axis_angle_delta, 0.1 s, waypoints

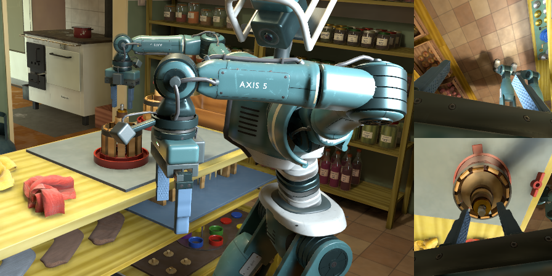R 324 -586 1016, 0 0 -100, -83 56 0, 48. L 410 430 1100, 0 0 -100, 0 -100 0, 110. Base. Camera 603 1144 1446, -31 -90 -29, -95 31 6

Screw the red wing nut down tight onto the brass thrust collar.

right position: -0.9 2.2 2.7; rotation: 0.00 -0.01 1.00 19.9
left position: 0.0 0.0 0.0
base: 0.0 0.0 0.0
